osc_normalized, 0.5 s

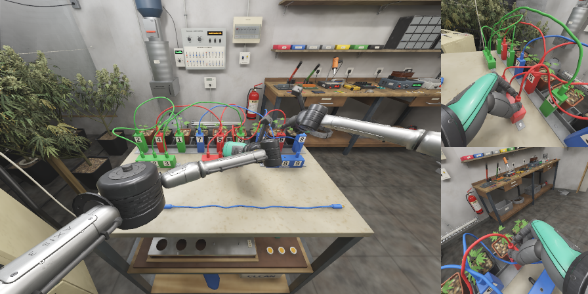R 729 -287 147, 63 36 -69, 50 -87 0, 2, tips 15 35 124, 16 58 126, 6 45 63, -10 43 55, -22 42 50. L 630 -54 86, 70 -8 -71, -18 -98 -6, 2, tips 16 -35 124, 16 -58 126, 6 -45 62, -10 -43 56, -22 -42 51. Base. Head 0 28. Camera 148 -1 451, 81 0 -58, 0 -100 0

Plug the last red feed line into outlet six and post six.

[0.011, -0.005, -0.026, 0.000, 0.000, 0.000, 0.99, 0.000, 0.000, 0.000, 0.000, 0.000, 0.000, 0.000, 0.000, 0.000, 0.000, 0.000, 0.000, 0.000, 0.000, 0.000, 0.008, 0.009, -0.032, 0.000, 0.000, 0.000, 1.00, 0.000, 0.000, 0.000, 0.000, 0.000, 0.000, 0.000, 0.000, 0.000, 0.000, 0.000, 0.000, 0.000, 0.000, 0.000, 0.000, 0.000, 0.000, 0.000, 0.000]
